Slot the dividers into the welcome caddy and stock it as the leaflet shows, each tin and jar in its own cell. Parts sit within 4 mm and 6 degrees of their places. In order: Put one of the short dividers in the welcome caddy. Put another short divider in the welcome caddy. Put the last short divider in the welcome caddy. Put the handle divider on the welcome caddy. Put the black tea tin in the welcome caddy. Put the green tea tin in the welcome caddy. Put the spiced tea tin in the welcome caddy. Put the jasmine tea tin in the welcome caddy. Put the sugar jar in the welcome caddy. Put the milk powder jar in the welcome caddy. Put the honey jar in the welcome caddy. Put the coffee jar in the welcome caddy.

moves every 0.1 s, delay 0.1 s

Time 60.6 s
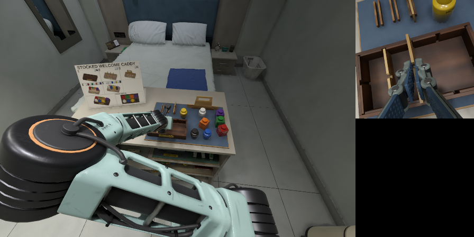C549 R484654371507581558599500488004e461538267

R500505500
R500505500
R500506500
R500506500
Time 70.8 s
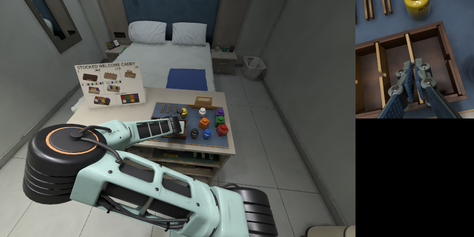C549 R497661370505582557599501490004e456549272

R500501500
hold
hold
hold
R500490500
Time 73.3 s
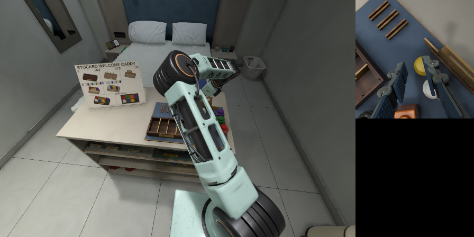C549 R530635405460587528555499584030e499546326

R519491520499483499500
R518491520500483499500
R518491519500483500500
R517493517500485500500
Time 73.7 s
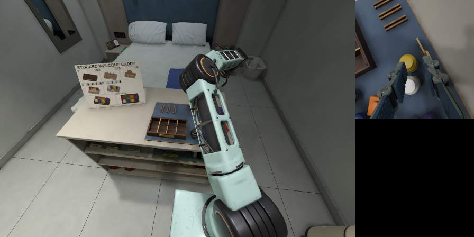C549 R539630414455588514531500595030e516553336

R514495515500487500500
R508502510500491500500
R504507506
R502506503501499501500
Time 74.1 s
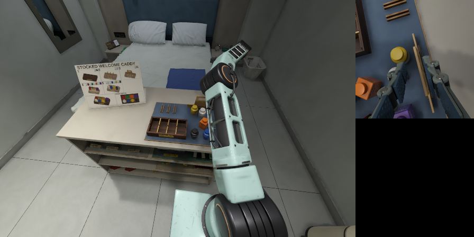C549 R545629420454589504511502599030e532562341

R500502501
hold
hold
R500506500500500499496
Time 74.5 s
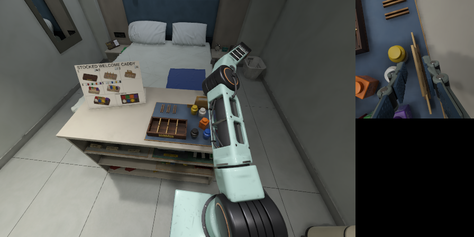C549 R545631420453588504510501599030e534563342

R500513500501501499500
R499517500
R499518500
R500518500
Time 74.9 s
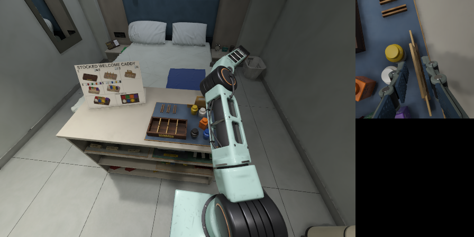C549 R545635420454589505511500599026e532564342

R500516500
R500512500
R500509500
hold
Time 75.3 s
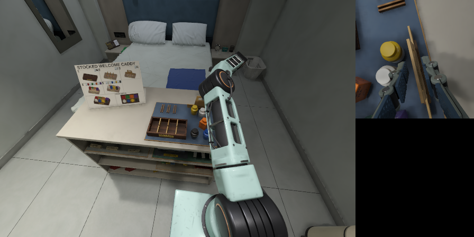C549 R545642420454589505511500599026e531567343

hold
R500500500500500500474
R500500500
hold
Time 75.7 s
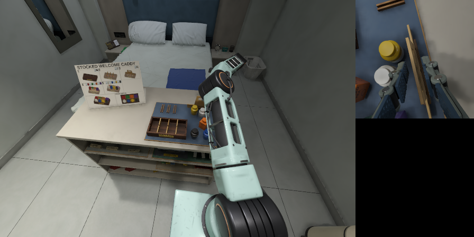C549 R545643420454589505511500599026e531568343

hold
hold
hold
hold
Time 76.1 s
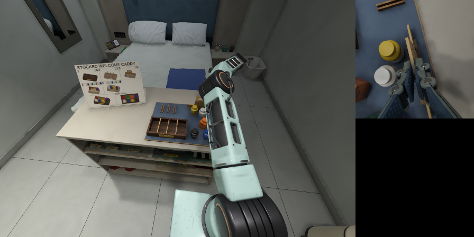C549 R545643420454589505511500599004e531568343

hold
R500490500
R500479500e498493498
R497466497
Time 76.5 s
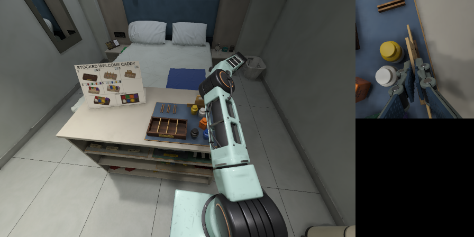C549 R545641420454589505511500599004e531567343

R491459493
R481461485
R470470477
R462483471
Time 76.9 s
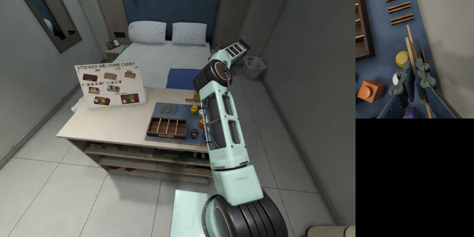C549 R539625416454588506511499599004e525557339

R459494468
R459499467e456482475
R459500467
R459500468
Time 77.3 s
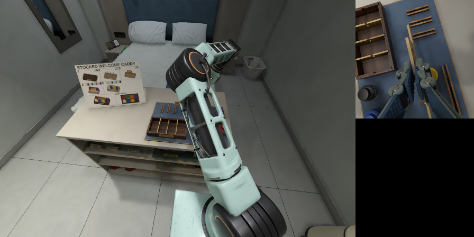C549 R521621402454588506512499599004e506545329

R459501468
R458501467
R459500467e470487467
R460499468499499500500e472489466
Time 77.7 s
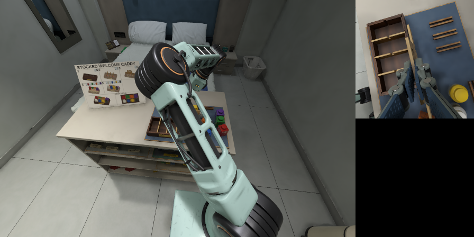C549 R503622388454588506511499599004e491537314

R459501469e476490465
R465507473e481494471
R474514480
R485517489
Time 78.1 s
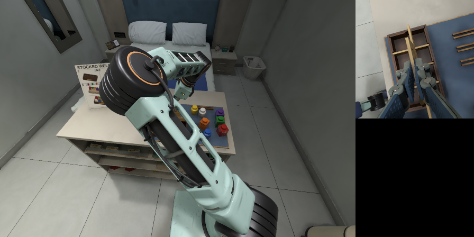C549 R487624375454589505511500599004e480534300

R495515496
R500508499
R501503500
hold
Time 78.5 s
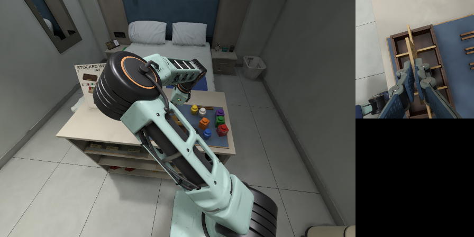C549 R485629373454588505511500599004e477535298

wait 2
R500502500
R500504500
R500505500
R499505500
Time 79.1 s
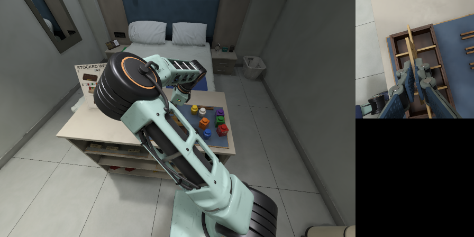C549 R485630373454588505511500599004e477535299

R499505500
R500505500
R500505500500501500500
R500505500
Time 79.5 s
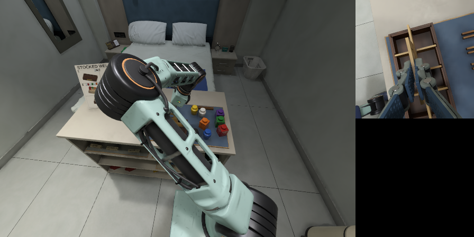C549 R484632373454588505510500599004e477536299

R500505499
R500505500
R500505500
R500506500e497505502
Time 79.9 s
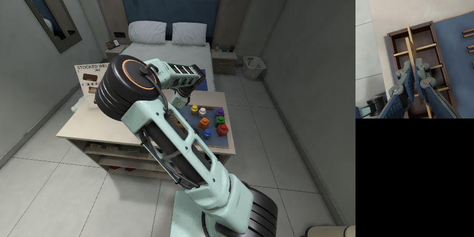C549 R484635373454588505511500599004e477537300

R500506500e497505502
R500505500e498504501
R501504500
R500505500
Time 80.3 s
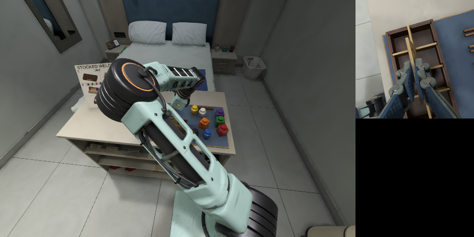C549 R484637373454589505511500599004e476539301

R500505500
R500505500
R501505500
R500505500
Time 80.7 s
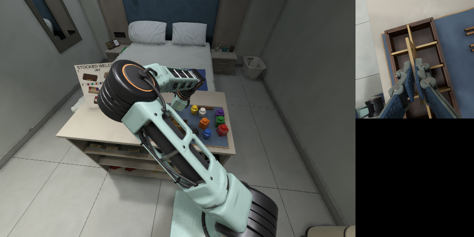C549 R484639373454589505511500599004e475540302

R500505500
R500505500
R500503500
hold
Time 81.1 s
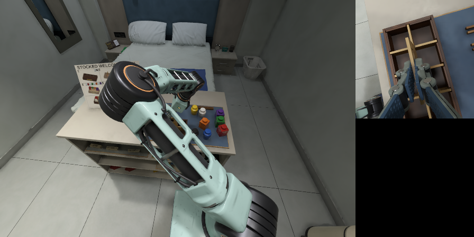C549 R484642373454588505511500599004e475541303

hold
R500501500500500500514
hold
hold
hold
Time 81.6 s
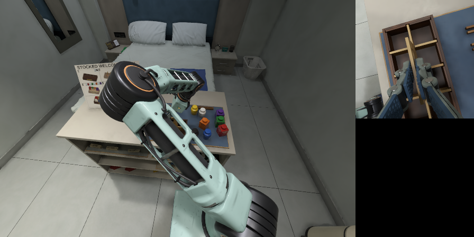C549 R484642373454588505511500599012e475541303

hold
hold
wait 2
R500491500
R501482499500500500536
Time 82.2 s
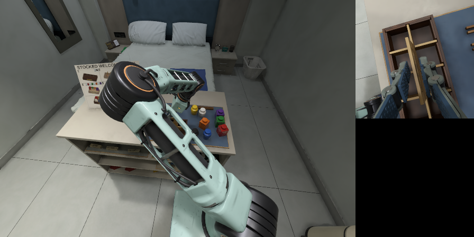C549 R484642373454588505511500599020e475541303

R508474499500503499500e503488491
R517474499499507498500e503488491
R528483498498511498500e505491496
R537497497497515497500e505497502
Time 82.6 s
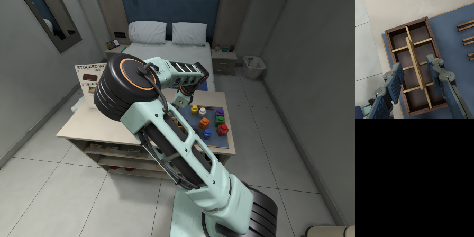C549 R490631373456589508518501598050e477536299

R541502498496517496500e504500505
R541503497496517496500e504501507
R541503497497516496500e504502508
R541503497497516496500e504503508
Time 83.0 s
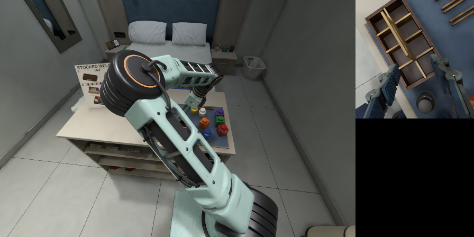C549 R507632371463592513543504590056e479535300

R541503496497517496500e504504509
R540503497497516496500e505505511
R542502497497516496500e505506512
R542502497497517496500e506506513
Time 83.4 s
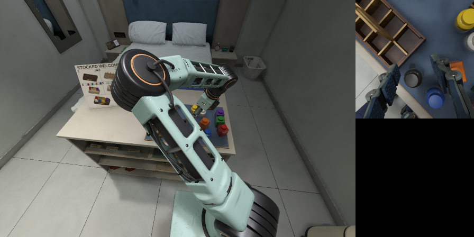C549 R525633370472594517564505577056e481536305

R541503496497517496500e507507513
R541503496497517496500e507508514
R541502497497516496500e508509515
R541502497497516496500e509509516
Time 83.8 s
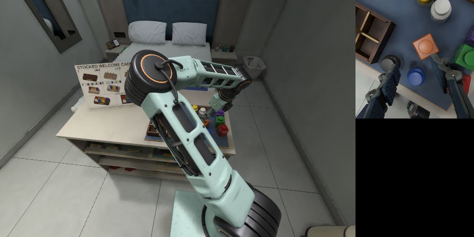C549 R544634368481596519582504558056e484539311

R540503497496516496500e510510516
R539503497497516496500e511510516
R535505497498514496500e510511515
R530507497498512497500e509511514
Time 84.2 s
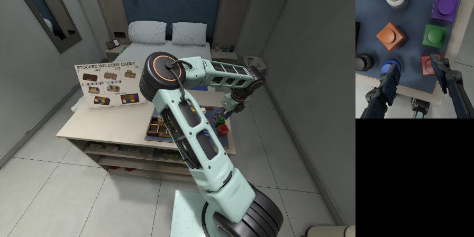C549 R561635367491598517593502536056e489543318

R517511498498507498500
R507512500499503499500
R501508500500501499500
hold
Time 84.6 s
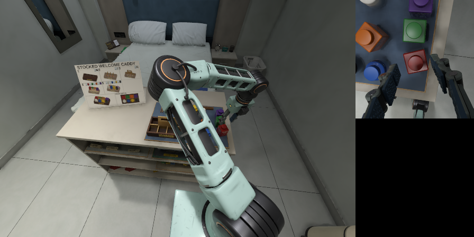C549 R568640366495599516596501527056e493547323

R500500500
hold
R500501500500500500488
R500507499500501500500
R500514498501503500500
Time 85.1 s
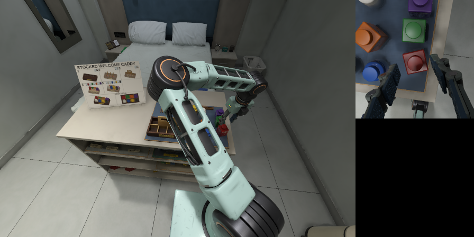C549 R568640366495599516596500527054e492548323

R500518498
R499518499
R500515500e499509505
R499510500
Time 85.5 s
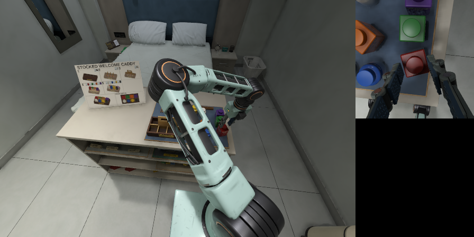C549 R568647366495598517597500525044e493550325

R499505500
hold
hold
R500500500500500500460
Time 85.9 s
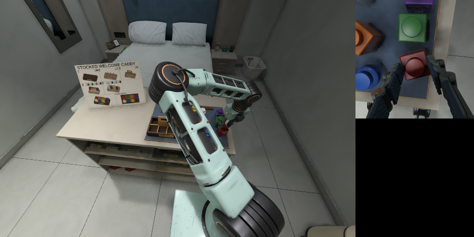C549 R567650366496598517597500525044e492552326

R500500500500500500460
R500500500500500500460
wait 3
R500500500500500500464
hold
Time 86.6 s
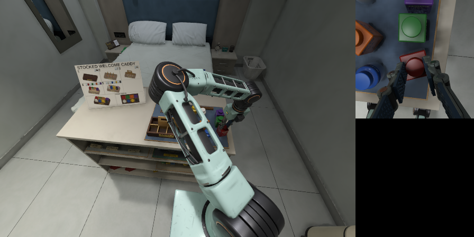C549 R567650366496598517597500525031e492552326

hold
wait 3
R500490500
R500478500
R500464500e498485490
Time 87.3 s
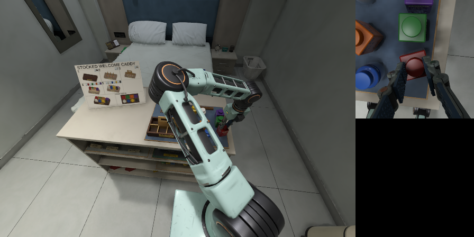C549 R567649365496598517597500525030e492551325

R500454500e498482487
R500448501e499480486
R497448501e498480485
R488451503499501500500e493483482
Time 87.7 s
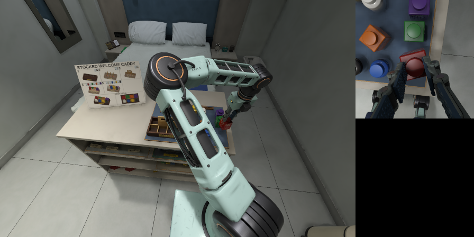C549 R567629366496598517597500525030e491543320

R476455505499503500500e485488479
R463469507500504500500e477497478
R453482509500504501500e471504477
R448493509500505501500e469510477
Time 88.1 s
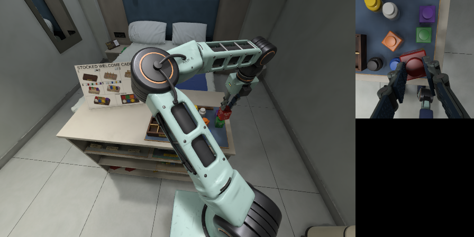C549 R558611368497599517598500521030e484539311

R447499510500505501500e470513477
R447501510500505500500e474513478
R447500509500505500500e476513478
R448500509500505501500e479513480
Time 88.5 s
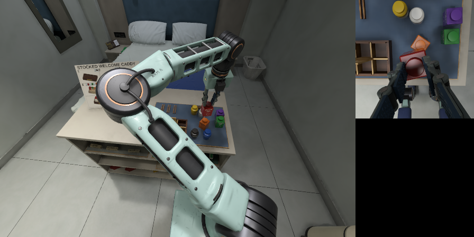C549 R535609372498599517599500513030e471544300

R447501510500505501500e482513482
R447501510500505501500e484513483
R447500509501505501500e485513484
R447500509501505501500e487512486
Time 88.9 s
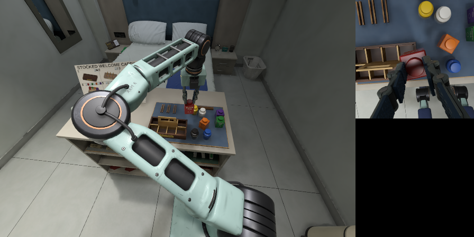C549 R511609376499599517600500505030e463550292

R448500509500505501500e490512490
R449500509500505501500
R449501510500504501500
R449507509500504501500
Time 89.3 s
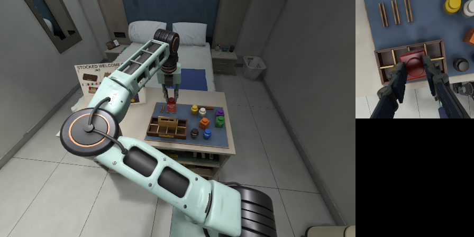C549 R488609380501599517600500497030e458556287

R452515508501505501500e493516498
R461528506501504501500e492521499
R474540505500502501500e492525498
R487543503
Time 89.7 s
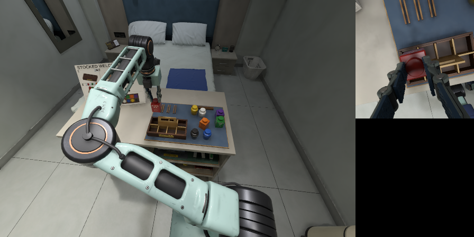C549 R468616384502599517600500490030e455563286

R496541501
R500530500
R501520500
R500509499
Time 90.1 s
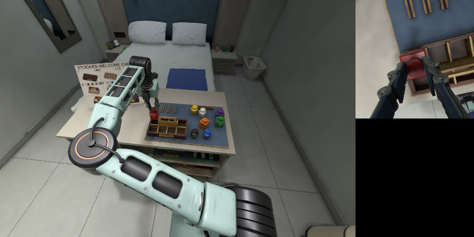C549 R464633384501599517599501489030e453571286

R500502500
hold
hold
R500500499
R500502497
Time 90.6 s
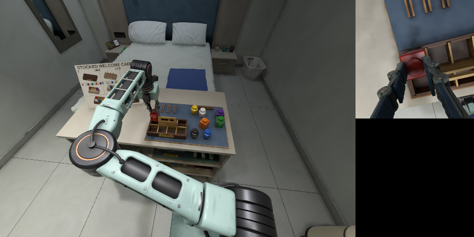C549 R464636384501599517599501489030e452572285

R500503496
R500504496501501499500
R500504497
R499504498
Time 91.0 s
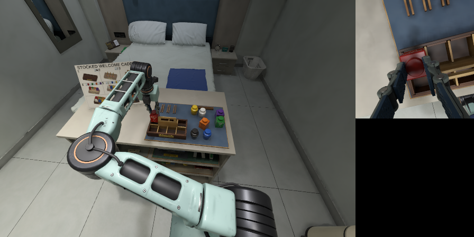C549 R464637383502598517599500489030e451573284

R500505498
R500505499
R500505500
R500505500
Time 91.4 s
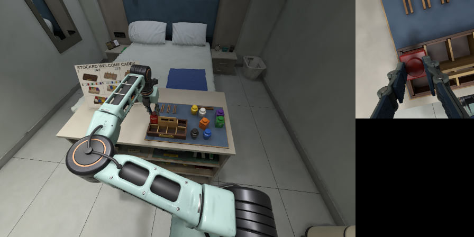C549 R464639382502598518599500489030e451574283

R500505500
R500505499
R500505500
R500505500
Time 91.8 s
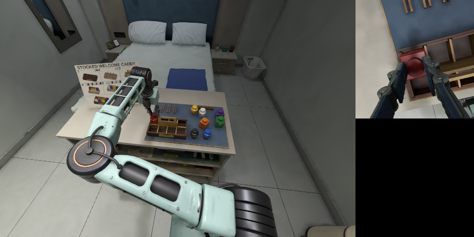C549 R464642382502598518599500489030e451575283

R500505500
R500505500
R500505500
R500506500e499507500
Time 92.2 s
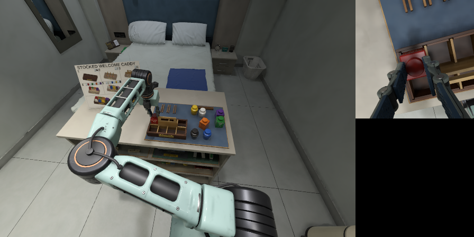C549 R464644382502598518599500489030e451576283

R500506500
R500505500
R500505500
R500505500
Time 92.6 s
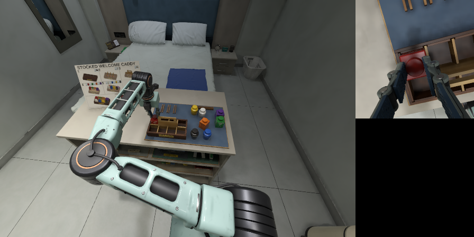C549 R464646382502598518599500489030e450578283

R500504500
hold
hold
R500501499500500500510
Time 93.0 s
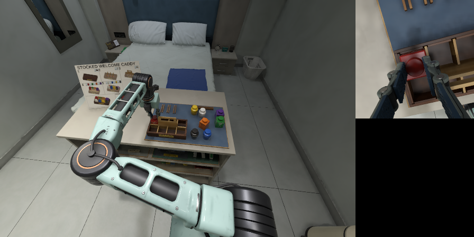C549 R464648382502598518599500489030e450579283

hold
hold
hold
hold
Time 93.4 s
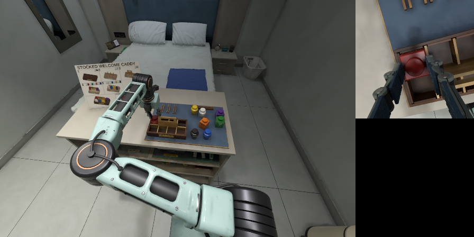C549 R464648382502598518599500489040e450579283

hold
R500490500
R503480500
R517477500
R534482501500499500516e504489507
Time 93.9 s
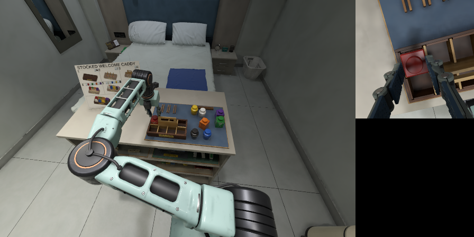C549 R465643382502598518599500489040e451576283

R546489501e506491513
R551496500499499500500e507492515
R554498500e508493517
R553499501500499500500e509494519
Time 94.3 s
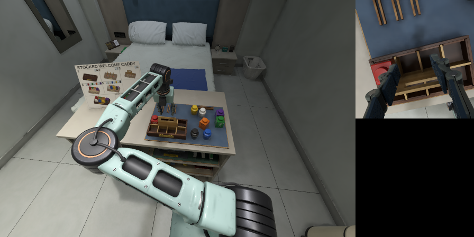C549 R486639382501598517600500490056e453572287

R552499500e511494521
R553499500e513494523
R554498500499499499500e516495527
R554498500e518494528
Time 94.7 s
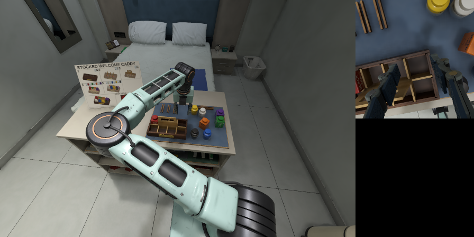C549 R509638382500598517600501492056e458569296

R554498500500499500500e520493528
R553499500e522494528
R554499500500499499500e525495529
R553499500e527496529
